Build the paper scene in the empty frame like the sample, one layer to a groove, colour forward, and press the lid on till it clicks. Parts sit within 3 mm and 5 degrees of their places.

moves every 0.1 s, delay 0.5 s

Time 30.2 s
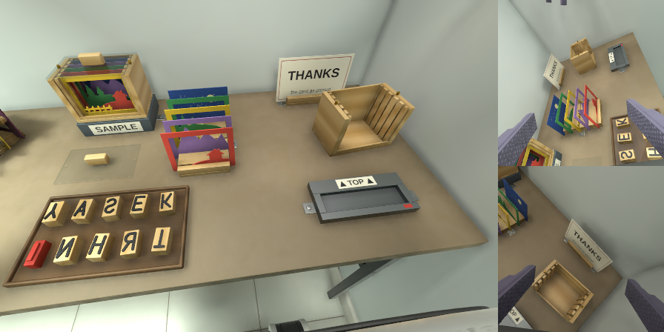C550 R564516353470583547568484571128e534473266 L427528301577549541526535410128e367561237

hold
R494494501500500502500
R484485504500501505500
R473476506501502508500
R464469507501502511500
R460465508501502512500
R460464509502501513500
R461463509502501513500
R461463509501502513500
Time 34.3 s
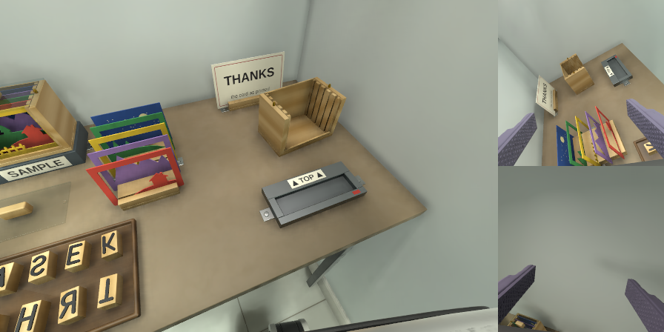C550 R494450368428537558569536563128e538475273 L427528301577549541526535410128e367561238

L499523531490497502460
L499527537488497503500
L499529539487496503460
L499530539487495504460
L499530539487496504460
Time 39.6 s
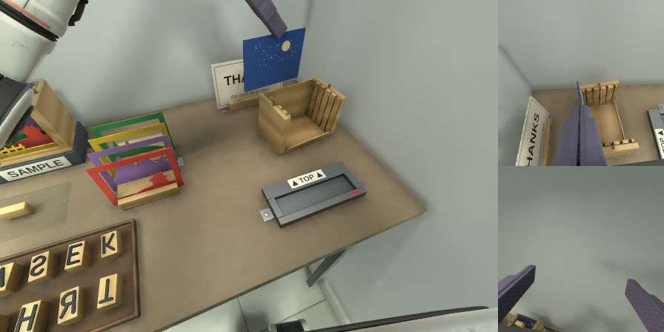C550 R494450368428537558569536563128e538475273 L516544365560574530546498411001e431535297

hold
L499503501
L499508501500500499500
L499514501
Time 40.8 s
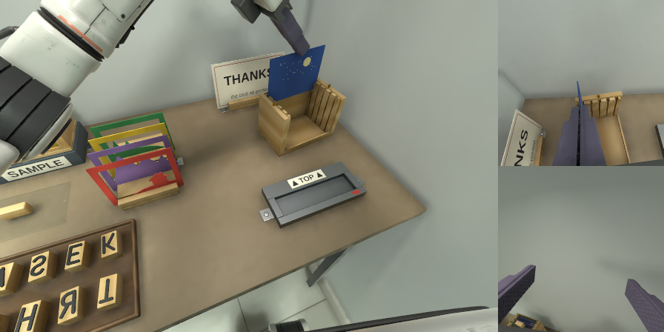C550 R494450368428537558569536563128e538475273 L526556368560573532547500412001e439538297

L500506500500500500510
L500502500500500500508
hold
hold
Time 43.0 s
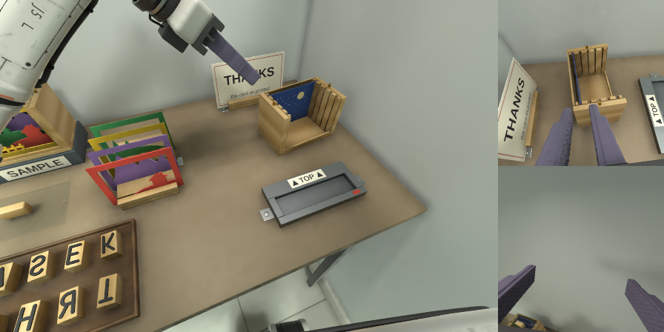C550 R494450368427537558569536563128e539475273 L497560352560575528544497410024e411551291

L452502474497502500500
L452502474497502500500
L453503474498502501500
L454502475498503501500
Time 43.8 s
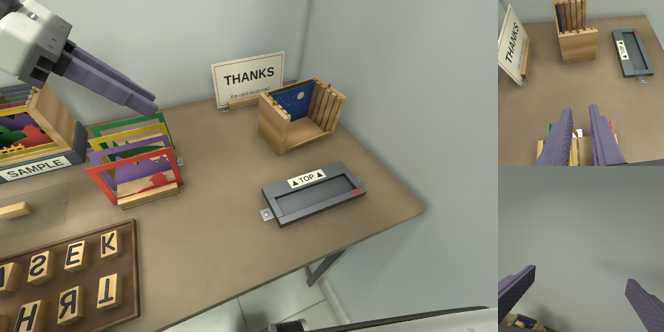C550 R494450368427537558569536563128e538475273 L455562330561576520540492409024e381557268

hold
hold
L506508502
L513517503
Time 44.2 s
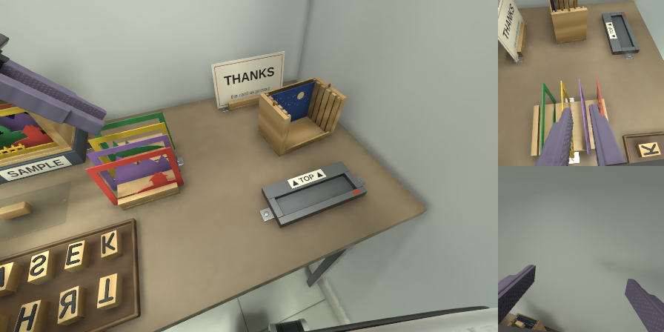C550 R494450368427537558569536563128e539475273 L439562321561577517537491408024e373557256

L517521504
L517521505500501500500
L515520504
L513517503
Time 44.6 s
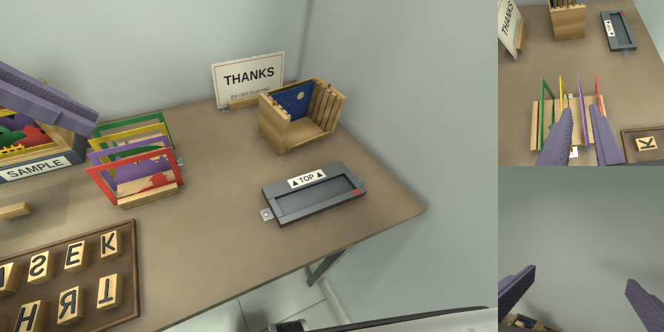C550 R494450368428537558569536563128e538475273 L438562320561577516537490408024e373556255

L508510502
hold
hold
L499500500500500501476
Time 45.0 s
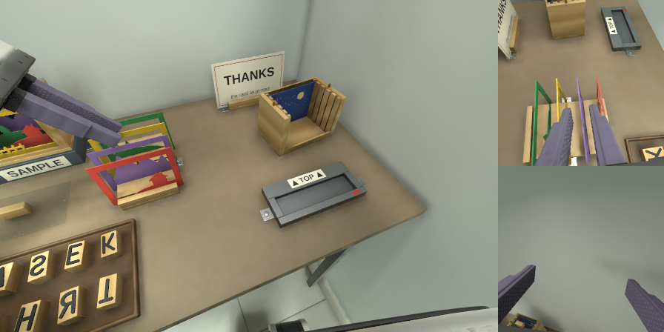C550 R494450368428537558569536563128e538475273 L444571322561577516537490407024e374560256

hold
hold
hold
hold
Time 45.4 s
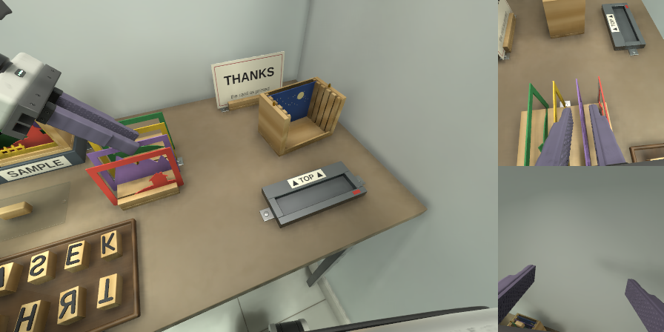C550 R494450368428537558569536563128e538475273 L448575323561577516536490407024e375563257

hold
L500498500
L500487501
L499474503
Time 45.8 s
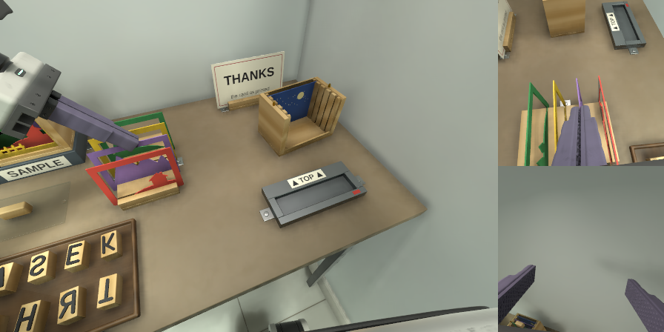C550 R494450368428537558569536563128e538475273 L448575323561578516536490407001e375562257

L500462505
L504454506
L512454510500499500500
L521460514501499500500
L531470518501499500500
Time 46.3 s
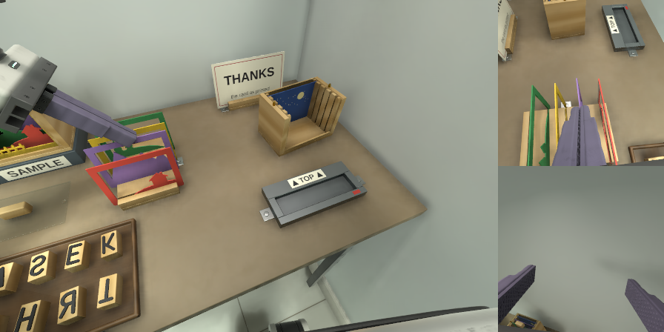C550 R494450368428537558569536563128e538475273 L448571323561578516536490407001e376561258

L539481520501498500500
L544491522502498501500
L545497522503498501500
L545499522502498500500
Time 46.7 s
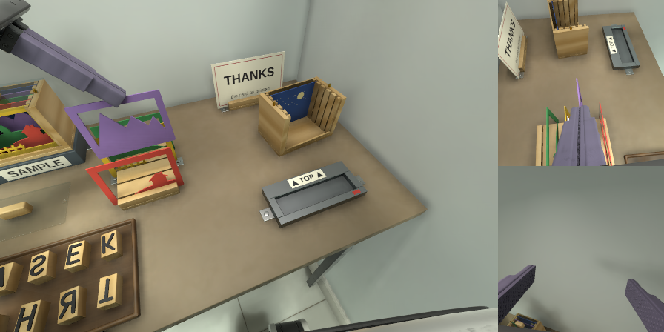C550 R494450368428537558569536563128e538475273 L451552327561578516537490408001e380552268

L545500521502498500500
L545501521502498500500
L546501521502498500500e535496516
L546500522502498500500
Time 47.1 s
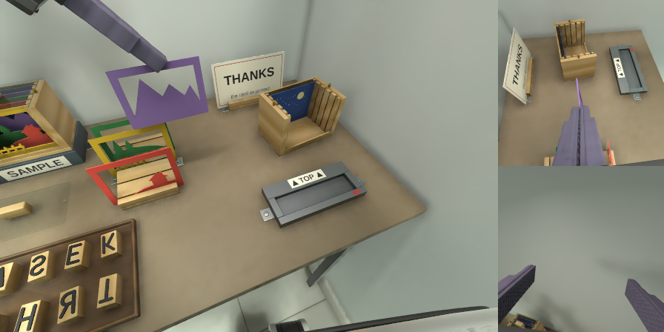C550 R494450368428537558569536563128e538475273 L468545336559579519539492408001e392545281

L545500522502498500500
L545500521503498500500
L545501521503498500500
L545500522502498500500
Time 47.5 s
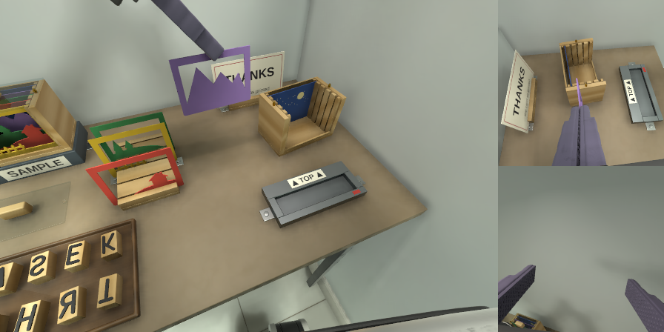C550 R494450368428537558569536563128e538475273 L486545344558579521541494409001e406540290

L543500521502498500500
L536500517502498500500
L525500513502498500500
L513500507
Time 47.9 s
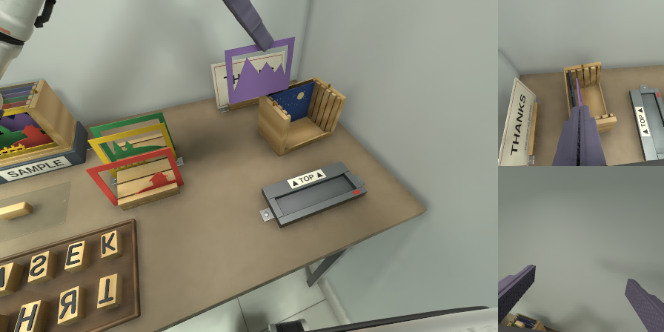C550 R494450368428537558569536563128e538475273 L509546354557579525544497410001e423536295

hold
hold
hold
L500503501
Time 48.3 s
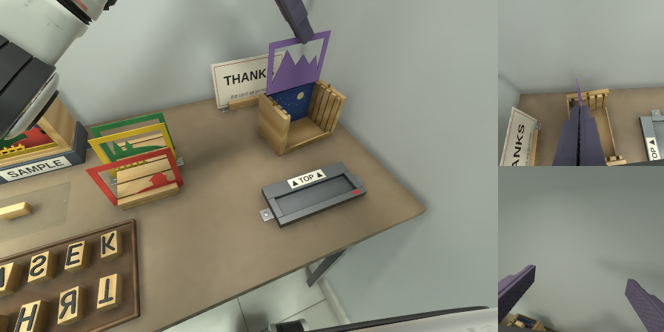C550 R494450368428537558569536563128e538475273 L526546362555579528546499411001e441530297

L499508501
L499514501
L499520501
L500528500500499500500
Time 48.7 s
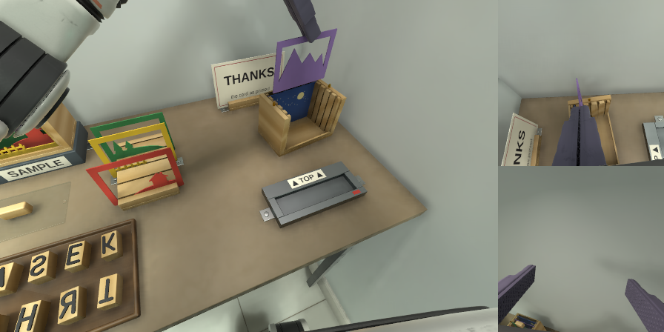C550 R494450368428537558569536563128e538475273 L528546363555578529547500412001e445528296

L500536500
L500540500
L500539500
L500531500
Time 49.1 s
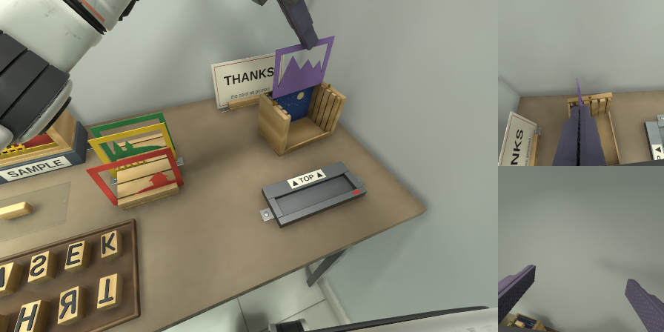C550 R494450368428537558569536563128e538475273 L528550364555578529547500412001e444531297

L500521500e499516499
L500513500
L500507500500500500510
L500502500500500500508
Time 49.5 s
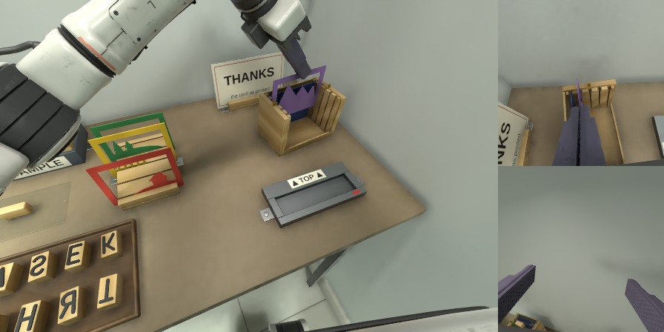C550 R494450368428537558569536563128e538475273 L528566364555578530547500412001e440541297

hold
L500500500
hold
hold
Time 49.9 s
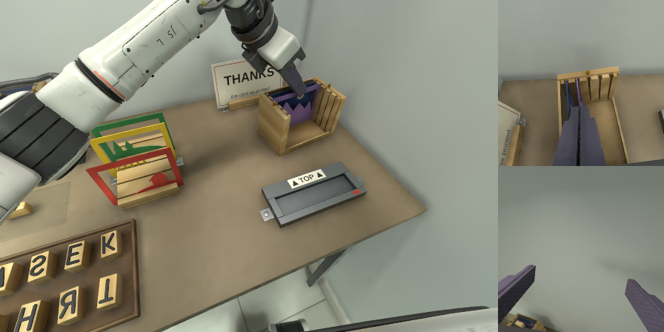C550 R494450368428537558569536563128e538475273 L528575364555578530547500412001e438548297

hold
hold
hold
hold
hold
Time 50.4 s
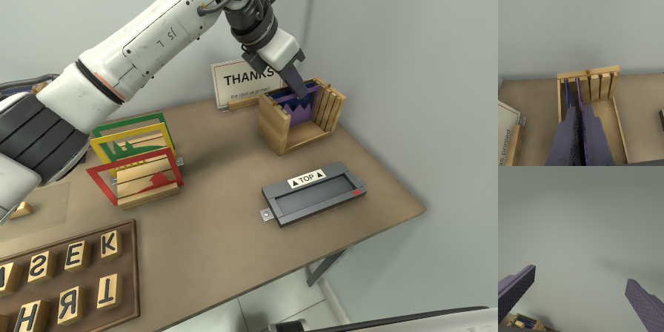C550 R494450368428537558569536563128e538475273 L528575364555578530547500412011e438548297

hold
L499485500
L495472498
L480471494500501499500
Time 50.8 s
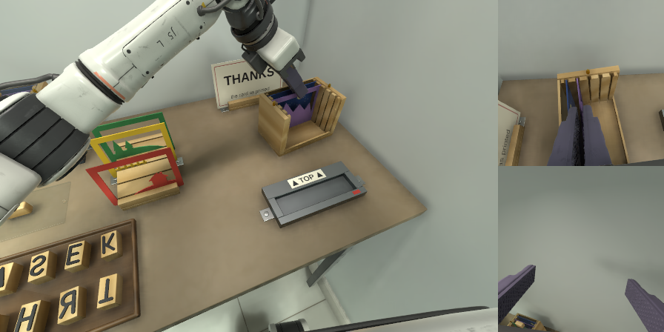C550 R494450368428537558569536563128e538475273 L528575364555578530547500412007e438548297

L463479490499502499517
L452488488499502499500
L449497486499502499500
L448501485498502499500
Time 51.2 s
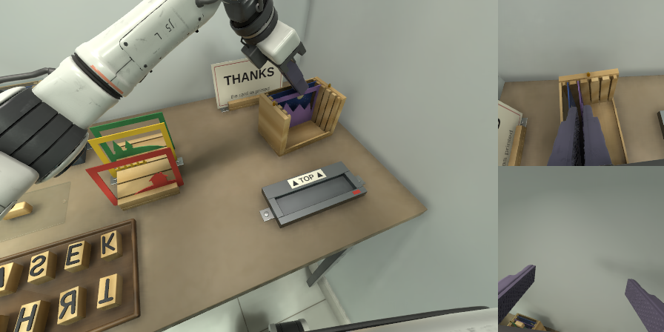C550 R494450368428537558569536563128e538475273 L528570364555578530547500412007e439547297

L447501485498502499500
L447500486498502499500
L447501485498502499500
L448501485498502499500e466512479
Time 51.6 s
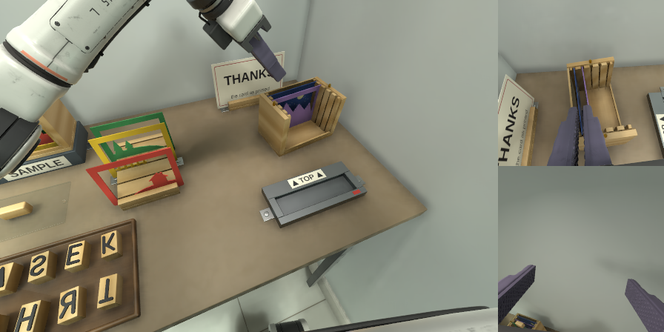C550 R494450368427537558569536563128e538475273 L511563359557577528545499411011e426545296

L448501485498502499500
L448502486498502499500
L447501486499502499500
L448501486499502499500
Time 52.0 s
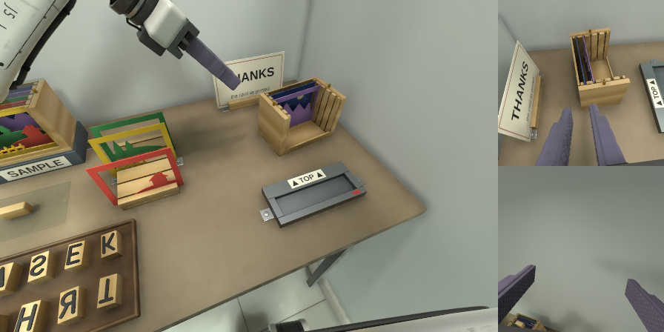C550 R494450368427537558569536563128e538475273 L491562354559577525544497410024e407550290

L448501485498502499500
L448500485498502499500
L450500486498502499500
L459500489
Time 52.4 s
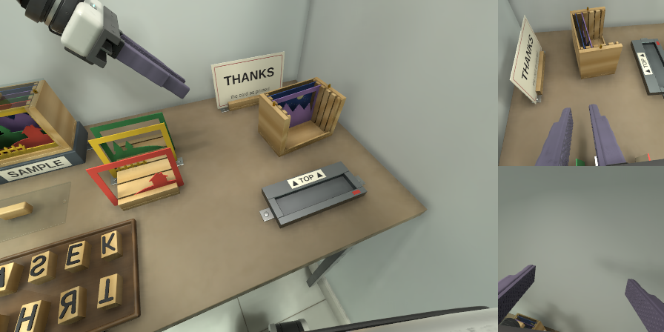C550 R494450368427537558569536563128e538475273 L468563347561576522541494409024e393554280

L470500492499501500500
L484501495
hold
hold
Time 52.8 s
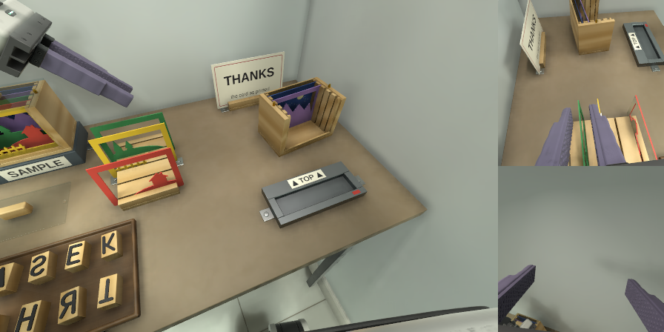C550 R494450368427537558569536563128e538475273 L442563340564575519538491408024e381555269

hold
L507507502
L513515504
L517520505
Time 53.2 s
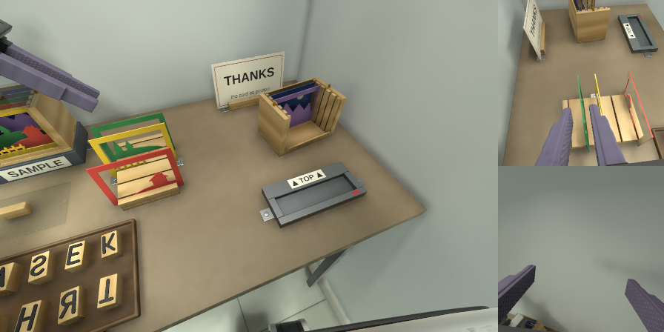C550 R494450368428537558569536563128e538475273 L431563337564575518537490408024e377554263

L518521505
L517519505
L514515504
L508509502
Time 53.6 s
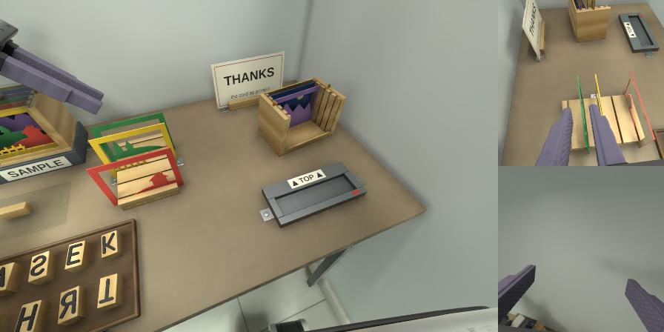C550 R494450368428537558569536563128e538475273 L433565337564575517537490408024e377554263

hold
hold
L499500500500500500476
hold
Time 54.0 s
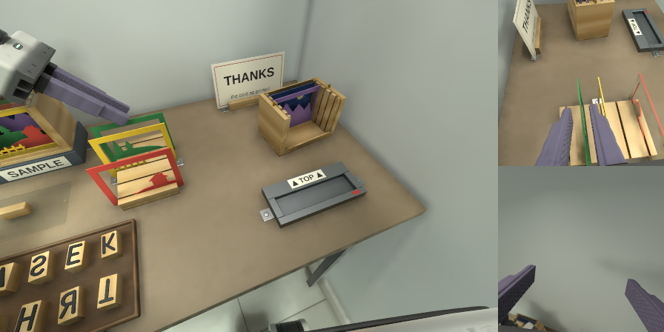C550 R494450368428537558569536563128e538475273 L440574339564575517537490408024e379559264

hold
hold
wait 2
L500498500
L500487501
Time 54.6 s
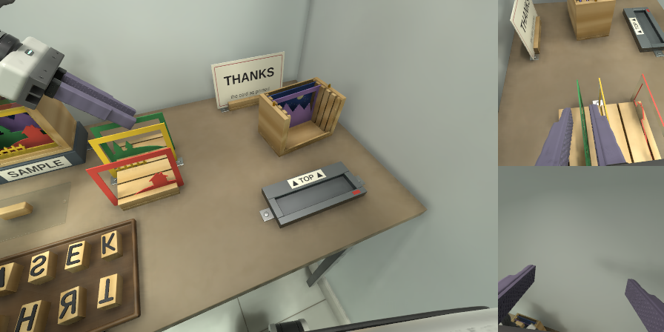C550 R494450368428537558569536563128e538475273 L441575340564575517537490408024e379560264

L500473503
L501461504
L504454505
L513454507
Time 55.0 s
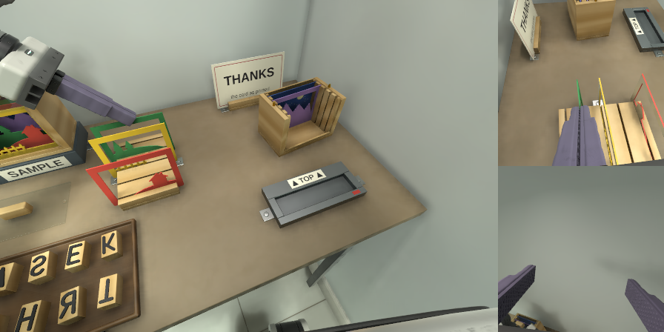C550 R494450368428537558569536563128e538475273 L441575340564575517537490408001e379560264

L525459509501499501500
L536470510502498501500
L544481510
L548492510502498500500
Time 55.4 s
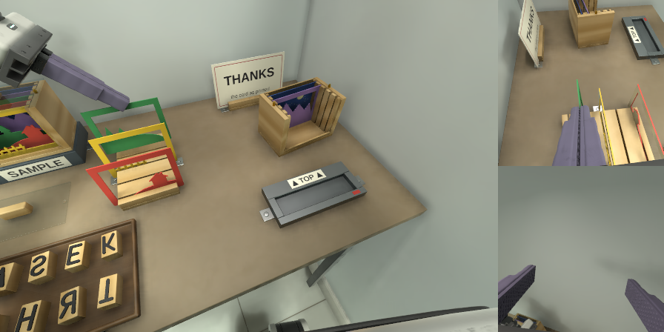C550 R494450368428537558569536563128e538475273 L441565341564575517537490408001e381555268

L549498510
L550500510502498500500
L550500510502498501500
L550501509502498501500
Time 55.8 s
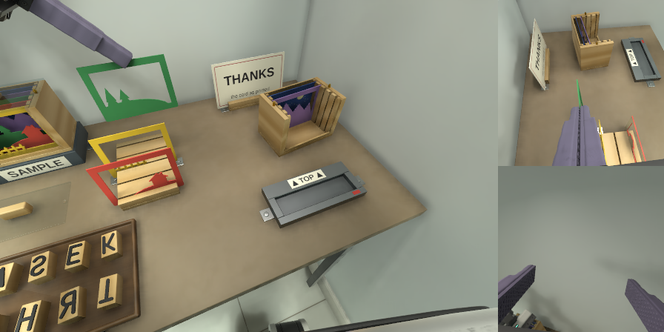C550 R494450368428537558569536563128e538475272 L449548344563575519538491408001e388544278

L549500509
L549500510502498500500
L550500510502498500500
L550501509502498500500e536495511
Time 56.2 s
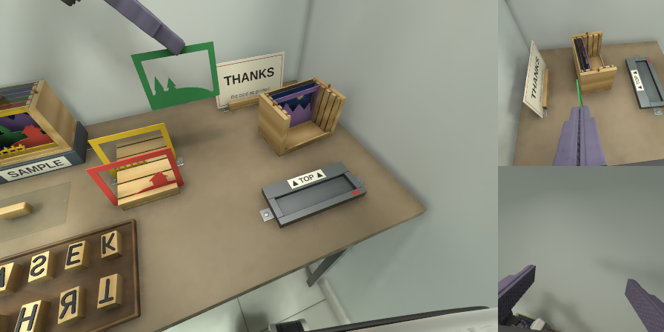C550 R494450368428537558569536563128e538475273 L473545349562575522541494409001e399542286

L549500510502498500500e538494509
L549500510502498500500
L547500509502498501500
L539500507
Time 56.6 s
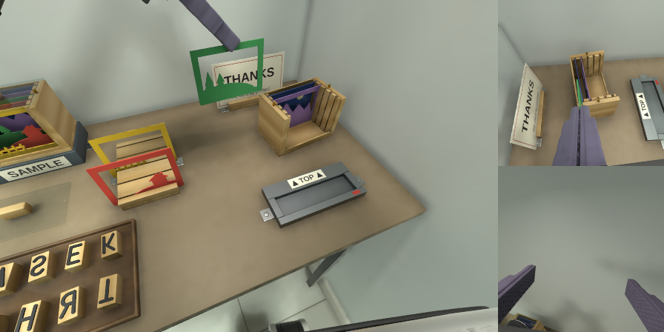C550 R494450368428537558569536563128e538475272 L495545353560576525543496410001e412538292

L528500505501499500500
L514500504
hold
hold
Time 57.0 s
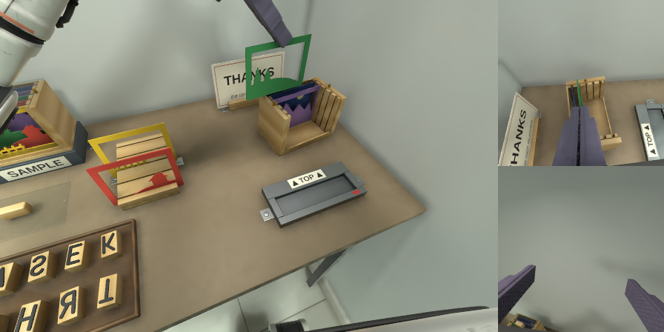C550 R494450368428537558569536563128e538475273 L517545357559576528545498411001e429534296

hold
L500504499500499499500
L500508499
L499514500500500499500
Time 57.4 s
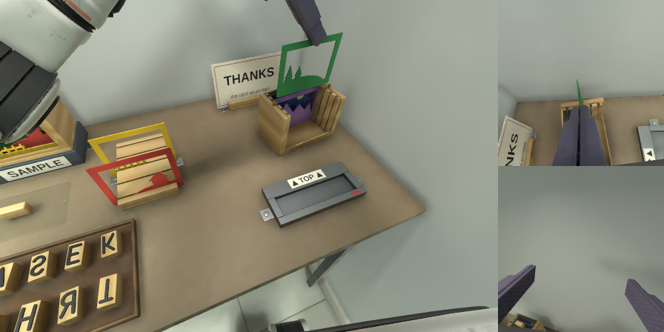C550 R494450368428537558569536563128e538475273 L530546360558576530547500411001e441531297

L499520500
L499529500
L500536500
L500539500
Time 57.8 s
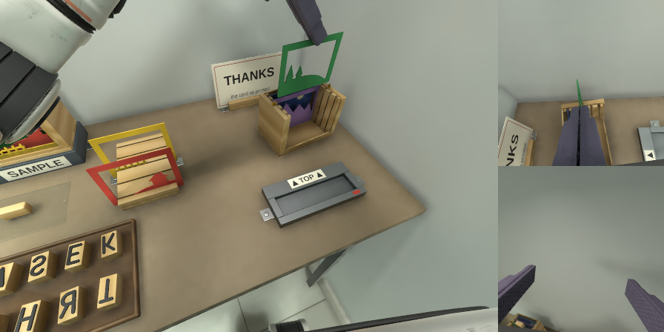C550 R494450368428537558569536563128e538475273 L530546360558575531547500412001e440532297

L500539500
L500531500
L500522500
L500513500
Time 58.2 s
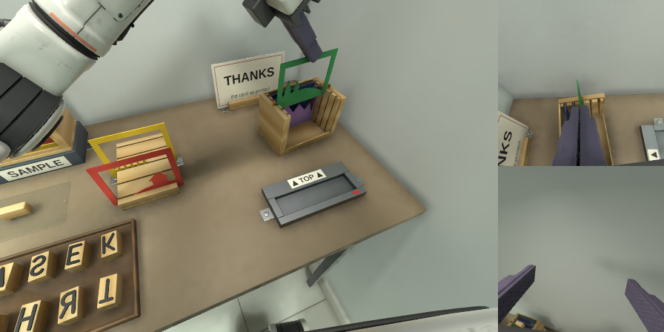C550 R494450368428537558569536563128e538475273 L530555360559575531547500412001e437538297

L500506500500500500510
L500502500500500500508
hold
hold
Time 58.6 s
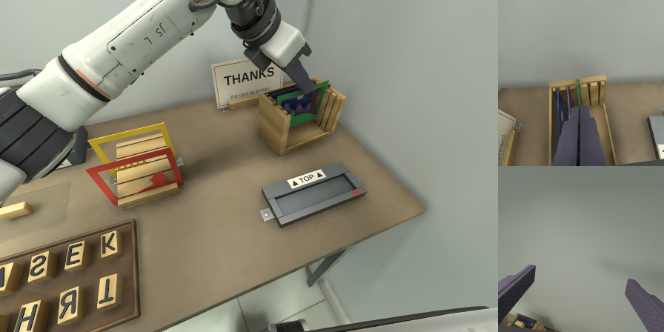C550 R494450368428537558569536563128e538475273 L530571360559575531547500412001e434548297

hold
hold
hold
hold
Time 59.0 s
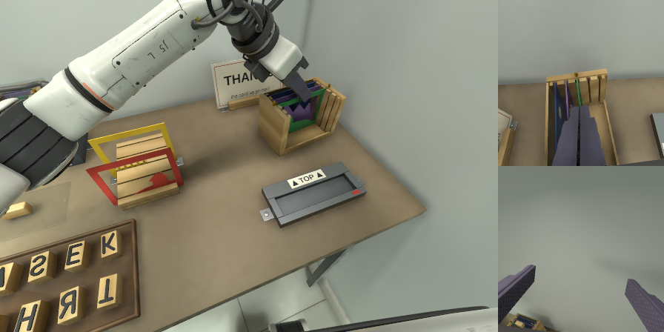C550 R494450368428537558569536563128e538475273 L530575360559575531547500412001e434550296

L499486499
L495472497
L482471490500501501500e487492499
L467478483499501501517e474499497
L457489478498501500500e461505493
L453497475498502500500
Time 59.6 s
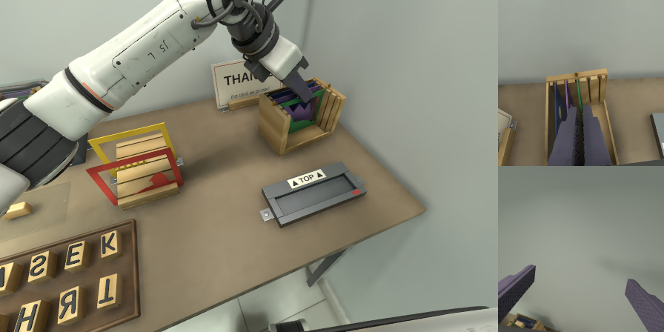C550 R494450368428537558569536563128e538475273 L530575360559575531547499412007e434550296

L452501474497502501500
L452501474497502501500
L452501474497503500500
L452501474
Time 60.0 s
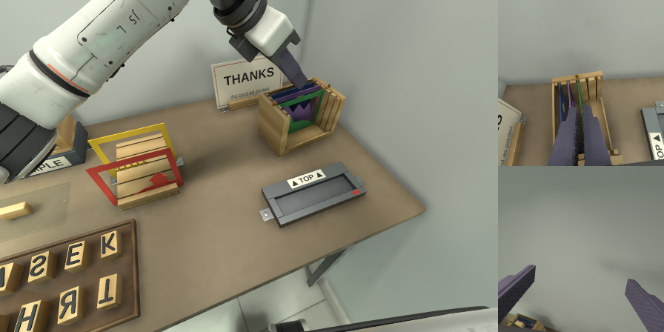C550 R494450368428537558569536563128e538475273 L522563355558575531547500412007e428546296

L452501474498502501500
L452501473497503501500
L452501474497503501500
L452501474497502501500
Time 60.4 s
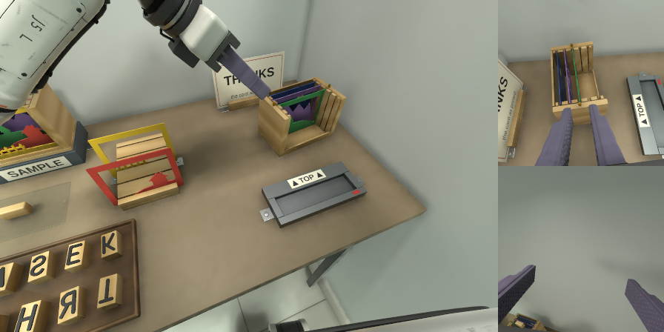C550 R494450368427537558569536563128e538475273 L502562344559576527545498411024e409550290

L451501474497502501500
L451501473
L452501474498502500500
L454500475497503501500
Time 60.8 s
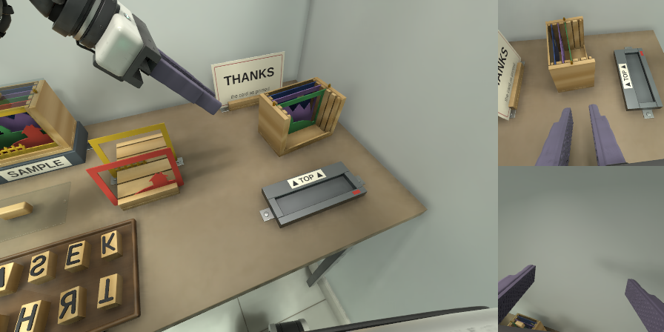C550 R494450368427537558569536563128e538475273 L481562333560577523542495409024e392553279

L462500479
L472501484
L485501491499501500500
L495500498
